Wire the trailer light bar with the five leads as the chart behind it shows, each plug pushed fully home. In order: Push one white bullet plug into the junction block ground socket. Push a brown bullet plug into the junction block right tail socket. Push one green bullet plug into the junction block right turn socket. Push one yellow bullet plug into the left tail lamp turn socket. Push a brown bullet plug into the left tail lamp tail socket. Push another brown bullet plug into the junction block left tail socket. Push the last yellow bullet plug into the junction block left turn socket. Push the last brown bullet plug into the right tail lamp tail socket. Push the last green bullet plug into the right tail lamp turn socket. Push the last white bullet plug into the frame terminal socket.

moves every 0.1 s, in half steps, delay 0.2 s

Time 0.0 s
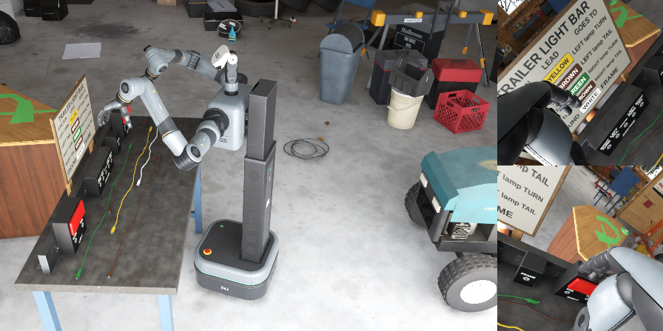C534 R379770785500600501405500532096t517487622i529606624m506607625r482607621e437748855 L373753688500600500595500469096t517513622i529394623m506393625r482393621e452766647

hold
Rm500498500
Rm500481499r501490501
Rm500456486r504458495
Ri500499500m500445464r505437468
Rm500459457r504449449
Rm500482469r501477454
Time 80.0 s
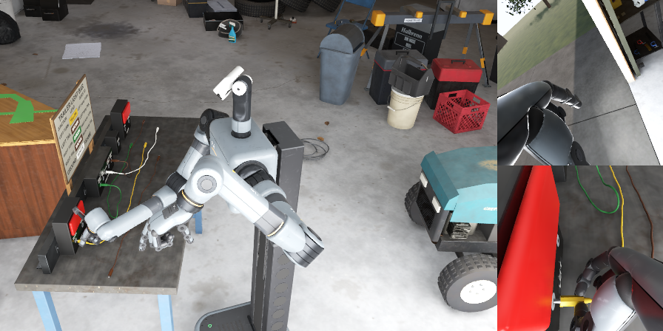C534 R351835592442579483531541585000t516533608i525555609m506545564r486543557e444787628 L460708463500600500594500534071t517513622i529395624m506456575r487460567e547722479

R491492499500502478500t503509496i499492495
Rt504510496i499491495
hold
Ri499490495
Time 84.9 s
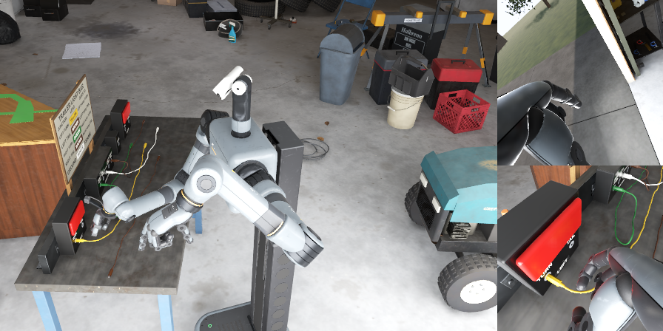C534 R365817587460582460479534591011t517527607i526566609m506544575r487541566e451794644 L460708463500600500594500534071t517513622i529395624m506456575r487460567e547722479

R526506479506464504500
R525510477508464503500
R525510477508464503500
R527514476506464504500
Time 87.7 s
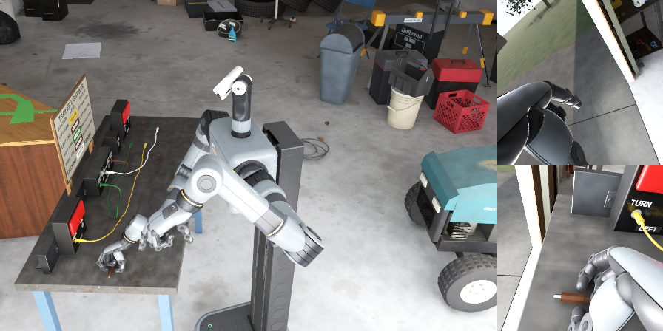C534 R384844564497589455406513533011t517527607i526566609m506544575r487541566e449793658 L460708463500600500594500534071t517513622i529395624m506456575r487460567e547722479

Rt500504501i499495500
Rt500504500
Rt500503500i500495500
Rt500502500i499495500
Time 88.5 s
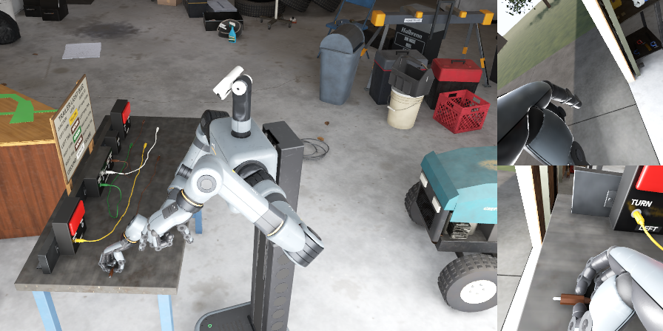C534 R384845564497589455406514533002t517532608i525557609m506544575r487541566e449793658 L460708463500600500594500534071t517513622i529395624m506456575r487460567e547722479

Rt501508496i499492495m500500497r500500497
Rt501511495i499490494
Rt501509497i499492496m500500497r500500497
Rt501506498i500495498m500500497r500500497
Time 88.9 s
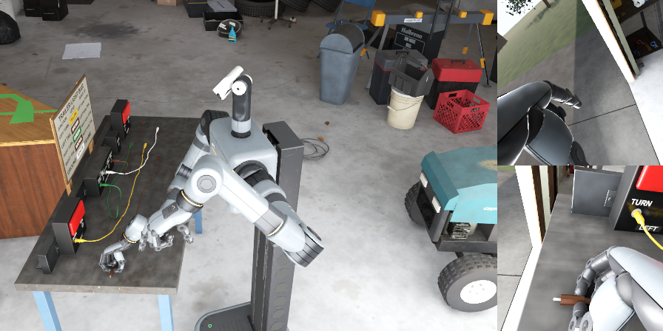C534 R384845564497589455406514533000t517532607i525555608m506544573r487541564e449793658 L460708463500600500594500534071t517513622i529395624m506456575r487460567e547722479

Rt501504499i499496499m500500497
Rm500500497r500500497
R499500503t501505499m500500497
R499488503m500500497r500501497
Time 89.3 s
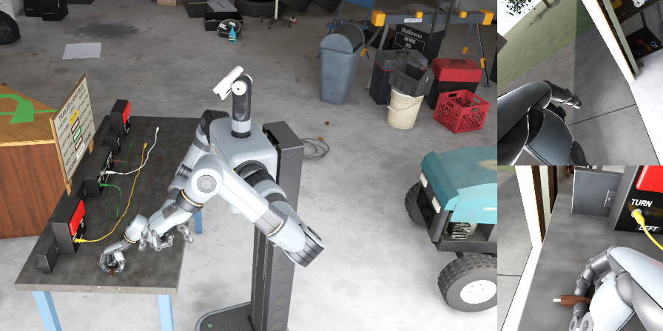C534 R384845564497589455406514533000t517532607i525555609m506544569r487541561e449793658 L460708463500600500594500534071t517513622i529395624m506456575r487460567e547722479

R499474503498504501500
R496456512496512501500t502506498i500495497m500500497r500501498
R494442522496522500500e501500508
R490434530493528498500i500494497m500501498r500501499
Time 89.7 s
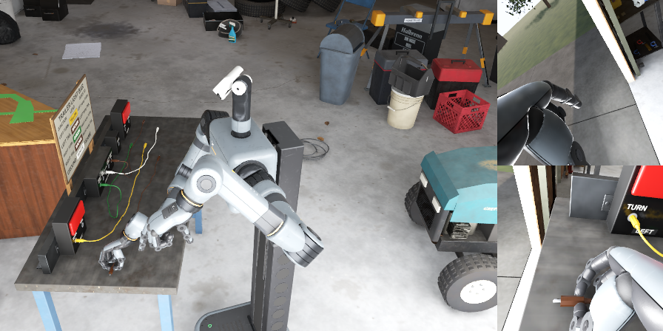C534 R384841564496589454407514535000t516533608i525555609m506544566r487542558e449793659 L460708463500600500594500534071t517513622i529395624m506456575r487460567e547722479

R490434534493532498500t502507497i500493497
R490448536493536498500t502508497i500492496
R490464536493536498500t502510496i499491495
R490474536493536498500t502511495
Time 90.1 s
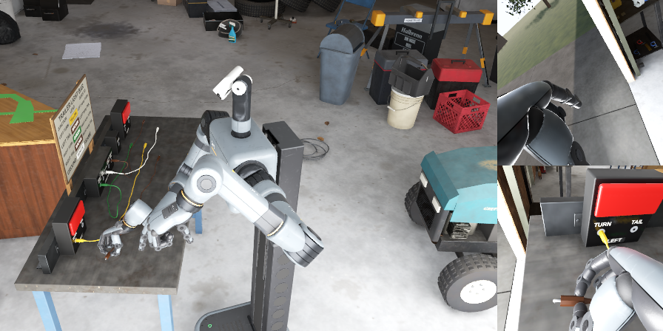C534 R382827571486586452417517553001t517533608i525555609m506545563r486543557e451794660 L460708463500600500594500534071t517513622i529395624m506456575r487460567e547722479

R492480535493536498500t502512495i499490494e512506493
R492480535492536501500e510504494
R490482536492536501500t503510496i499491495
R489486539493534498500t503506497i500494496
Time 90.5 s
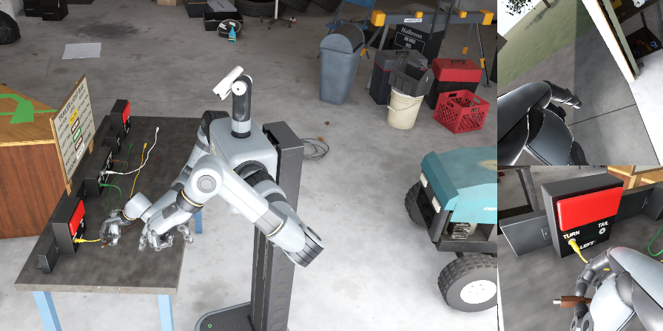C534 R379821579474584452435521572000t515533608i525554609m506545563r486543557e454796659 L460708463500600500594500534071t517513622i529395624m506456575r487460567e547722479

R487490539493534498500t503505498i500495497
R487494539493536498500
R486498542493536498500
R485502544493536498500e506502493
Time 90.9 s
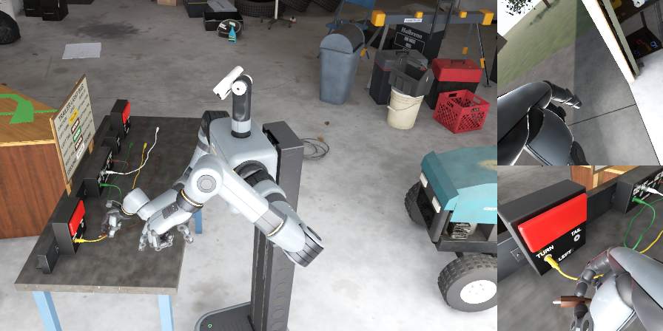C534 R376818587462581455456527586001t516533608i525555609m506545563r486543557e458797657 L460708463500600500594500534071t517513622i529395624m506456575r487460567e547722479

R483508545494536500500e505502496
R481512546494534500500e506502493
R482516548491534499500e507504491
R480518548491536499500e505502492
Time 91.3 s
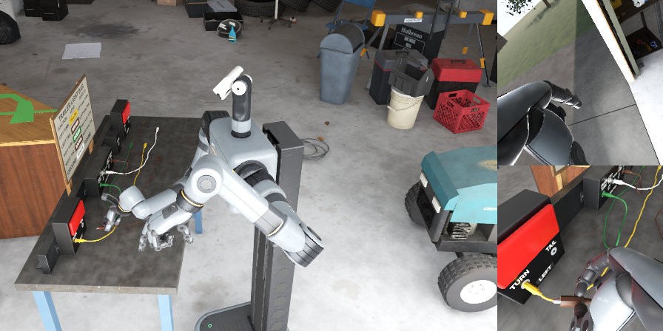C534 R372819597451579462480532593001t516533608i525555609m506545563r486543557e459797655 L460708463500600500594500534071t517513622i529395624m506456575r487460567e547722479

R480520548493536498500e501500491
R478524549493536498500
R474528544494534500500
R467536530496528500500
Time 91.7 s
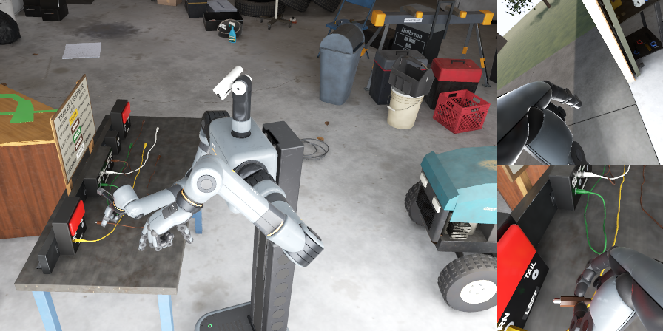C534 R368823608443577471506539592001t516533608i525555609m506545563r486543557e461798653 L460708463500600500594500534071t517513622i529395624m506456575r487460567e547722479

R462542517496524500500
R462544506496518500500t502506497
R467538502496514500500t502507497i499493497
R482522498t502509496i499492496
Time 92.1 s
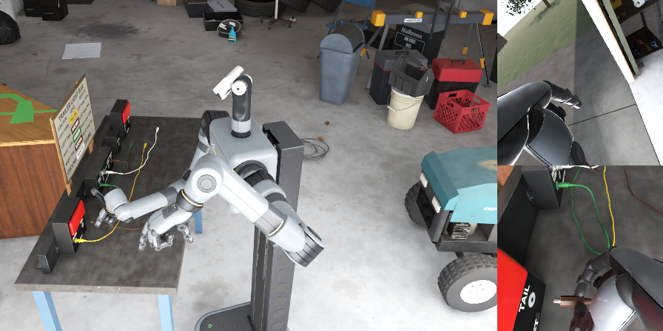C534 R360831615438576481525542587001t516533608i525555609m506545563r486543557e458797649 L460708463500600500594500534071t517513622i529395624m506456575r487460567e547722479

R496506500500502500500i499492495
hold
Rt502506497i500495497
R500500500
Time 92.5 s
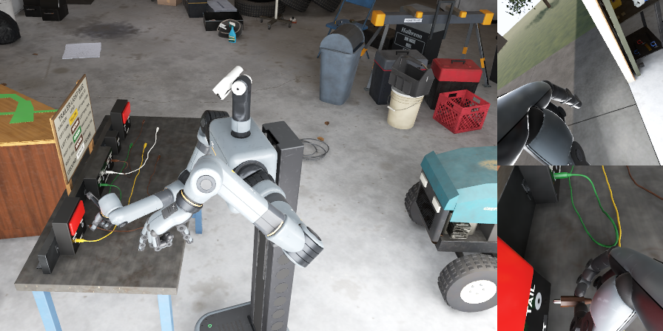C534 R356835614438576482529543585000t516533608i525554609m506545563r486543557e455796646 L460708463500600500594500534071t517513622i529395624m506456575r487460567e547722479

hold
R494502500t502506498
R487502501
R486500501
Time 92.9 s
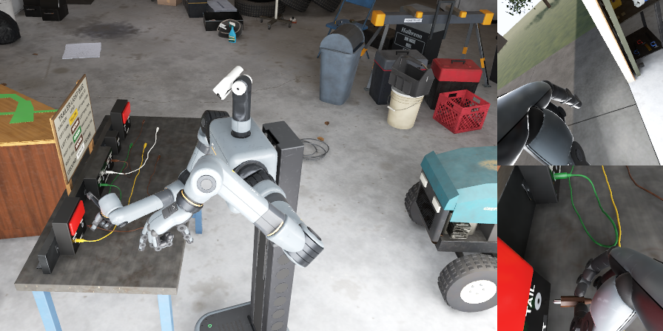C534 R356835614438576482529543585001t516533608i525554609m506545563r486543557e455796646 L460708463500600500594500534071t517513622i529395624m506456575r487460567e547722479

R486500501
R487502501
R487500501
R490498502
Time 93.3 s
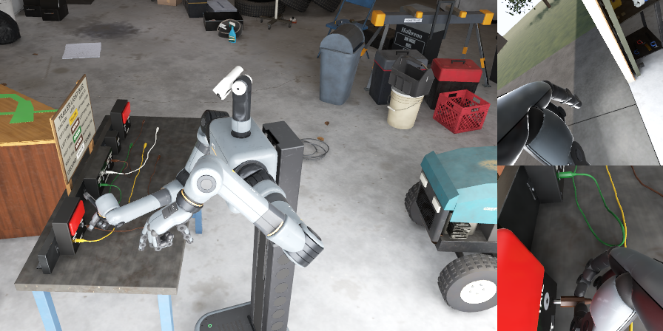C534 R353836615438576483529543585001t516533608i525554609m506545563r486543557e452795645 L460708463500600500594500534071t517513622i529395624m506456575r487460567e547722479

R492498501500500496500
R494494500500500485500
R493488498499500475500t502507497i499494497e463482487
R493486498498500468500t502508497i499493496
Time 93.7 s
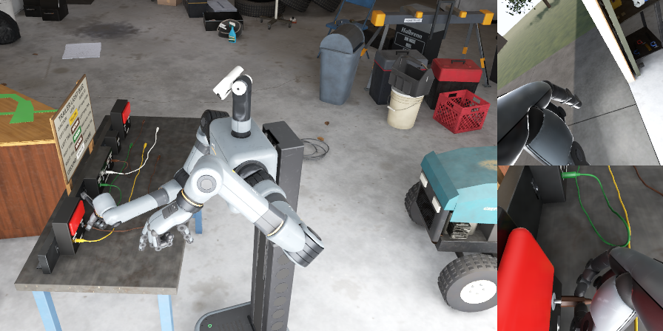C534 R351836615440578483530542585000t516533608i525555609m506545563r486543557e450794644 L460708463500600500594500534071t517513622i529395624m506456575r487460567e547722479

R491488499500498468500t502509497i499492496
R491494499501496480500t503509496i499491495
Rt504510496i499490494
Rt504510495i499489493
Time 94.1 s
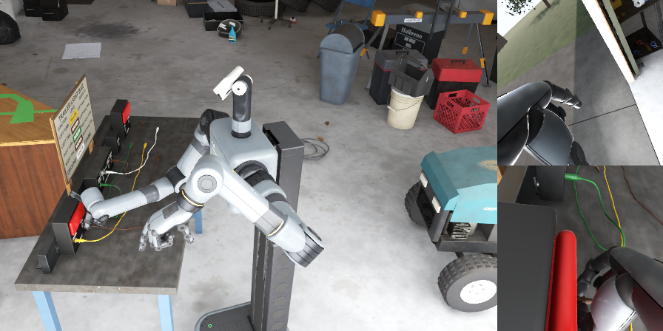C534 R351833615458589482538535586000t515534608i525555609m506545563r486543557e442789640 L460708463500600500594500534071t517513622i529395624m506456575r487460567e547722479

hold
hold
R493500498t505513494i499487492
R492498497t506519490i499482487m500500501
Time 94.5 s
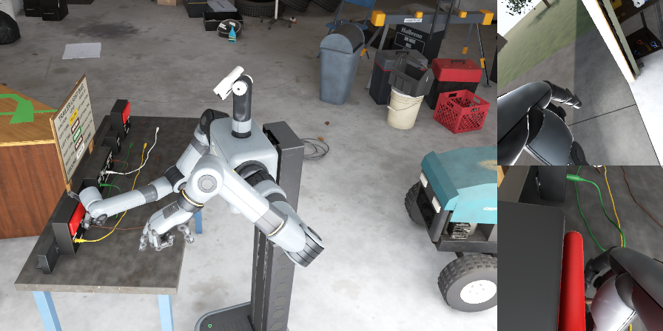C534 R351833615459589482538535586000t514534607i525555609m506545563r486543557e441789640 L460708463500600500594500534071t517513622i529395624m506456575r487460567e547722479

R493496494t506520489i498480485
R493496494
R489498494m500500499
R486496492
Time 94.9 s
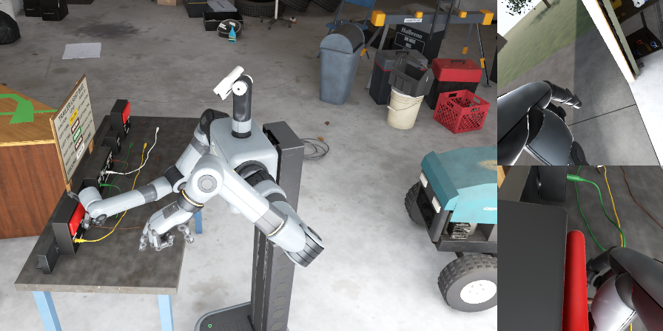C534 R350833615459589482538534586000t514535607i525555609m506545564r486543557e440788640 L460708463500600500594500534071t517513622i529395624m506456575r487460567e547722479

R484496491
R480496493
R478496494
R477496492
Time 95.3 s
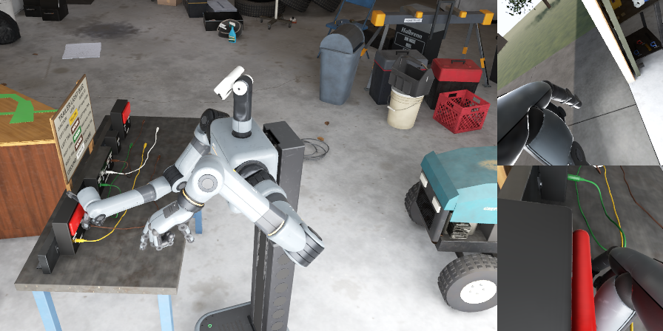C534 R350833614459590483539534586000t513536607i525555610m506545563r486543557e439788639 L460708463500600500594500534071t517513622i529395624m506456575r487460567e547722479

R482494492
R483492489 L497502497
R481498490
R481502490499496503500
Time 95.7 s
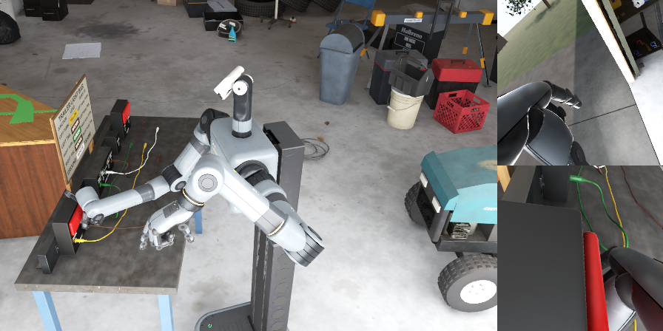C534 R348833614459590483539534586000t513537606i525556610m506545563r486543557e438787638 L460708463500600500594500534071t517513622i529395624m506456575r487460567e547722479

hold
R484500491
R484498491
hold
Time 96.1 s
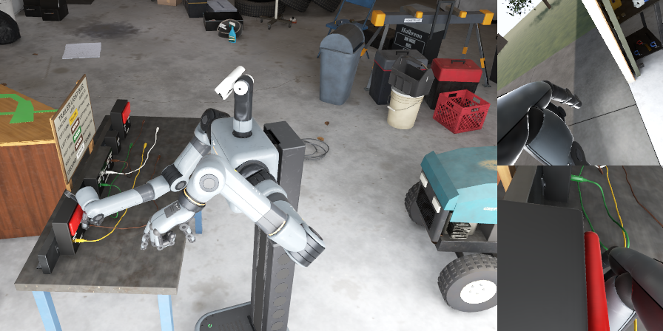C534 R348833614459589482538535586000t512537606i525556610m506545563r486543557e438786638 L461708463499600500594501534071t517513622i529395624m506456575r487460567e547722479

R484498493
L492502497
hold
R489498494
R496498495
R500500496
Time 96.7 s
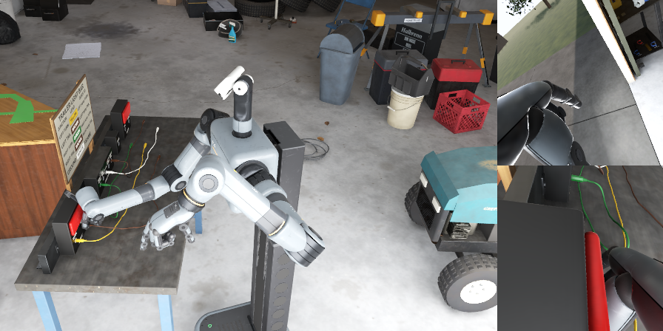C534 R348833614459589482538535586000t512537606i525556610m506545563r486543557e438787638 L461708463500600500594501534071t517513622i529395624m506456575r487460567e547722479

R503500497t506514493i499484490
R504500499t502505498i500494497
R502500499t499500500i500501500
R500500500t499499500
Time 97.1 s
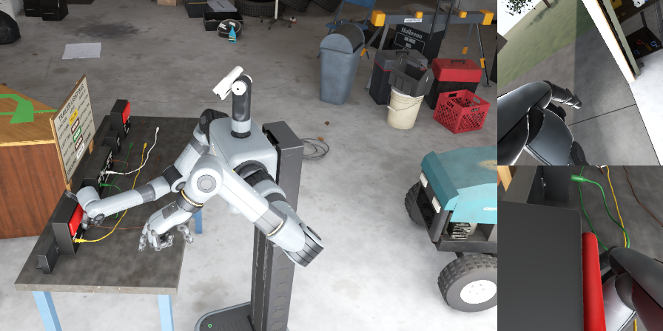C534 R348833614459589482537535586000t513537607i525556610m506545563r486543557e439788639 L460708463500600500594500534071t517513622i529395624m506456575r487460567e547722479

R500498500t500498499i500502499 L500500500
R508488503501496502500t500498499i500502499 L498500501
R515476505500492504500
R519468504498488507500t502493501i501507500m500499504r500499503
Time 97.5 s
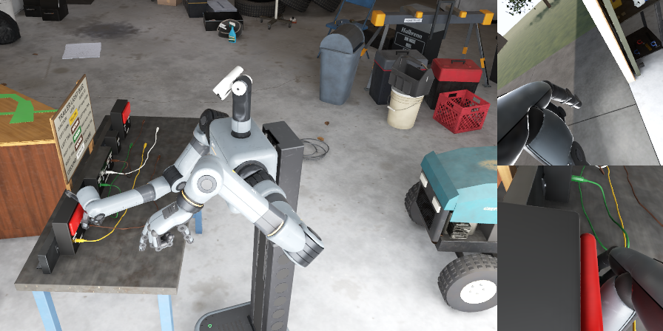C534 R348833614459589481537535586000t512535607i525558610m506545563r486543557e439788639 L460708463500600500594500534071t517513622i529395624m506456575r487460567e547722479

R520464503499484509500t503493501m500499507r500499505
R524460501499476513500t504495501m500498507r500499505e532518539
R526456501497470514500m500500506r500499505e536520548
R529456502498468511500m500501505r500499505
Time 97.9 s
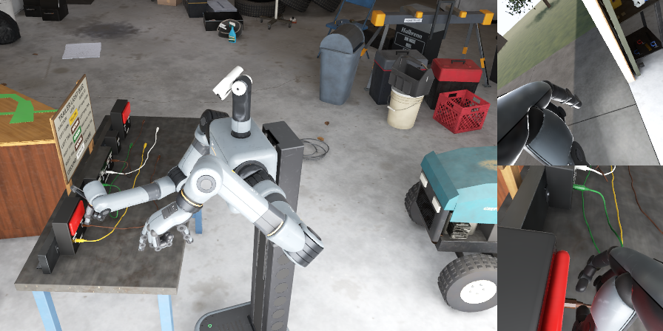C534 R352826615456587477527537589008t514529607i525564609m506544567r487542559e445791644 L460708463500600500594500534071t517513622i529395624m506456575r487460567e547722479

R525454503499466509500t501500500
R521454505500464506500
R517456506501464502500m500500501r500500501
R514458508504464499500
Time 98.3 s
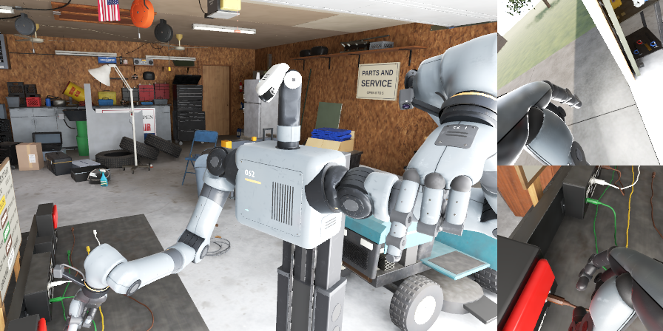C514 R389652427476582448459539582011t516527607i526565609m506544574r487540566e454631504 L549544339500600500567500574071t517513622i529395624m506456575r487460567e619558394

R507458513504464498500
R507460513504464496500e477490526
R506458515506464499500
R506456515506466499500
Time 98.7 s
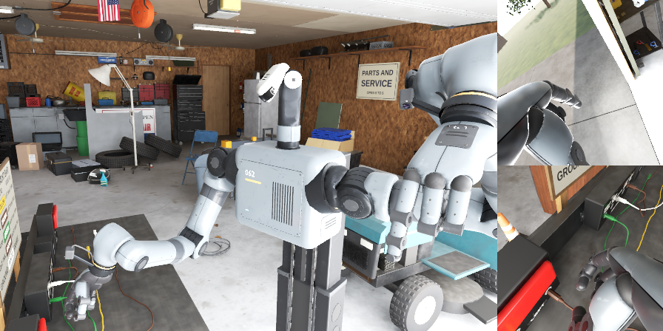C514 R392643429490583445437538568011t517527607i526565609m506544575r487540566e452631511 L549544339500600500567500574071t517513622i529395624m506456575r487460567e619558394

R509458513504466498500
R509460511504464498500
R507462511506464499500
R507464511504464498500
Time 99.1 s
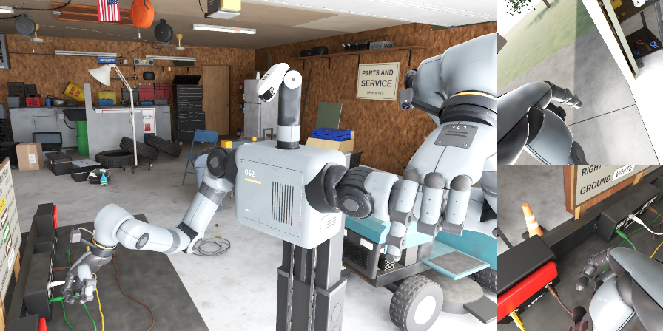C514 R394634433506585448422536551011t517527607i526565609m506544575r487540567e447629516 L549544339500600500567500574071t517513622i529395624m506456575r487460567e619558394

R507468513504464498500
R509472513506464499500e478486516
R509474511506464499500e476484513
R507476511504464498500e480486514
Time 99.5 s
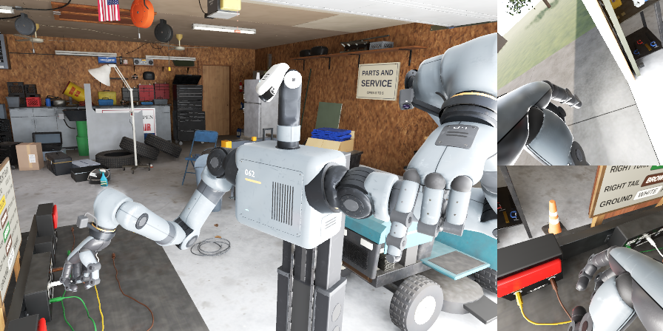C514 R396626435519587455411535529011t517527607i526565609m506544575r487540567e443626518 L549544339500600500567500574071t517513622i529395624m506456575r487460567e619558394

R509480511504464496500e475480521
R509484511504464498500e468472531
R509486511504464498500e468468535
R509490511504464498500e470466535
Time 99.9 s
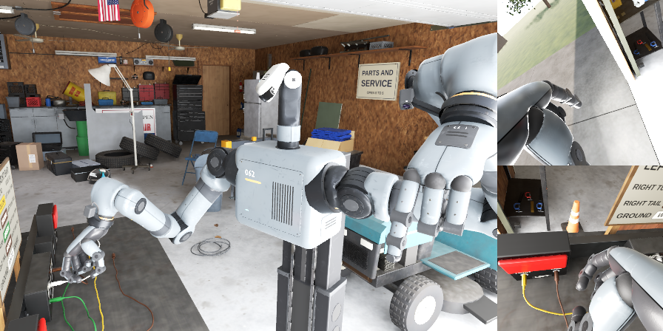C514 R399621438531589466406535505011t517527607i526565609m506544575r487540567e438622522 L549544339500600500567500574071t517513622i529395624m506456575r487460567e619558394

R509492509504464498500e470464535
R509496509504464498500e472462533
R509498509504464498500e476462532
R509500511506466499500e477460530
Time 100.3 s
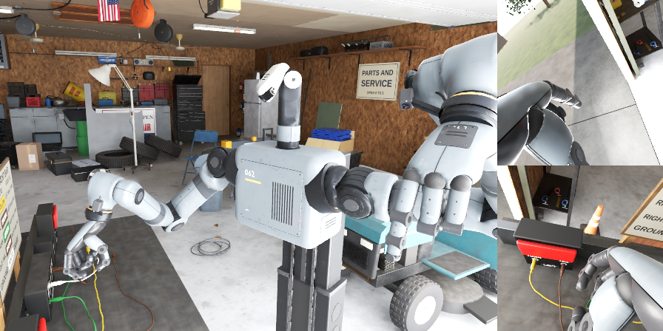C514 R401619441539590480409536481011t517527607i526565609m506544575r487540567e431615530 L549544339500600500567500574071t517513622i529395624m506456575r487460567e619558394

R511500511506466499500e477460528
R511498511504464498500e479460524
R511498511504464496500e486472515
R511500509504464496500e491484505
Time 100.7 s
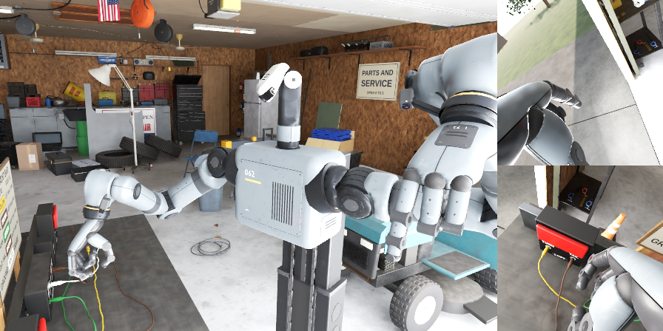C514 R403619444543590495417538459011t517527607i526565609m506544575r487540567e425606536 L549544339500600500567500574071t517513622i529395624m506456575r487460567e619558394

R509500509504466498500
R509500507504472498500
R507500507502478498500
R504500504502488500500
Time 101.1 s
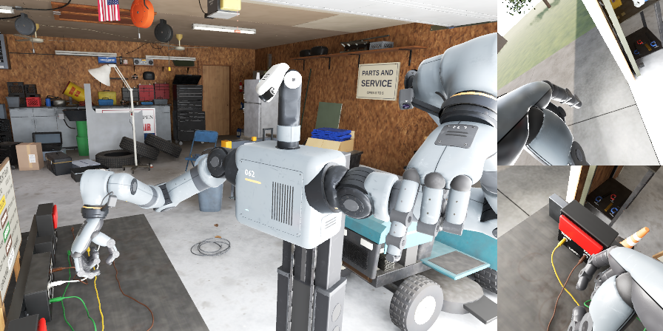C514 R406619447544589510432541439011t517527607i526565609m506544575r487540567e423602538 L549544339500600500567500574071t517513622i529395624m506456575r487460567e619558394

hold
hold
hold
B500500499
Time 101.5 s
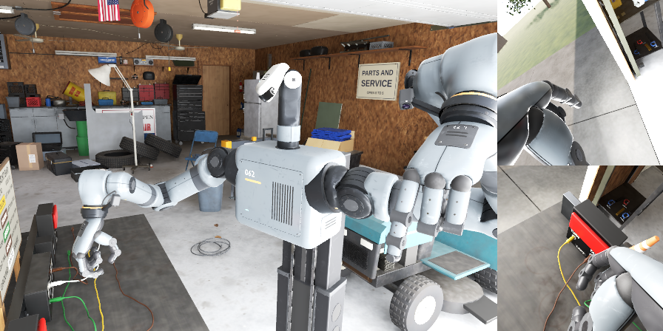C514 R407619448543589516438542433011t517527607i526565609m506544575r487540567e422601538 L549544339500600500567500574071t517513622i529395624m506456575r487460567e619558394

B500500495
B500500488
B500500480
B500500474
B500500469
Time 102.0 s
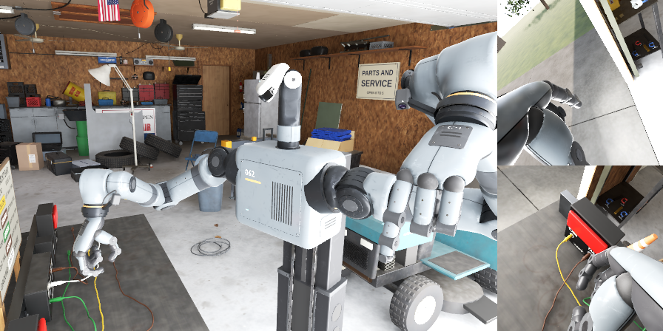C514 R406618450543589515437542435011t517527607i526565609m506544575r487540567e423601540 L546544339500600500569500572071t517513622i529395624m506456575r487460567e618558393

R498500502 B500500464
R500500502 B500500459
B500500454
R500500502 L498500502 B500500449
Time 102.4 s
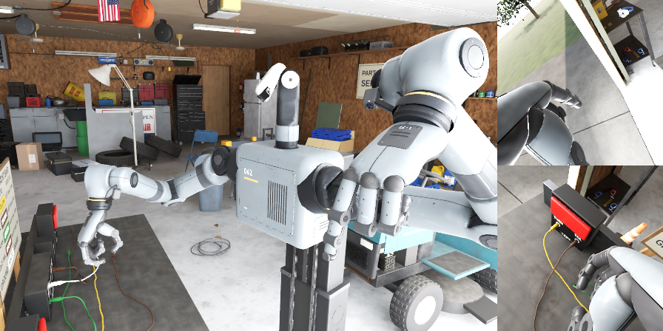C514 R402619463545589511431542441011t517527607i526565609m506544575r487540567e428601550 L531544338500600500576500565071t517513622i529395624m506456575r487460567e609558386

B500500444
B500500439
B500500435
R500500502 B500500431
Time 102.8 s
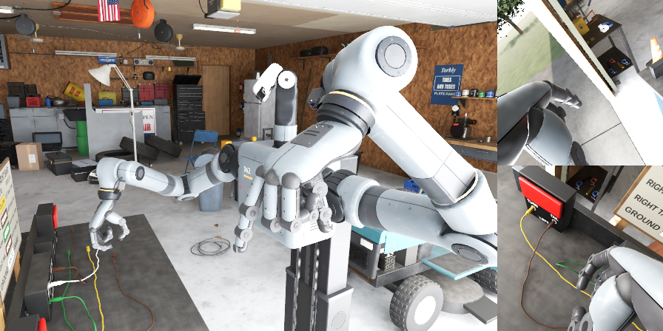C514 R400619485546589503422542453011t517527607i526565609m506544575r487540567e438601565 L506544341500600500585500552071t517513622i529395624m506456575r487460567e592558376

L500498500 B500500428
B500500424
L499500503 B500500421
L499500503 B500500419
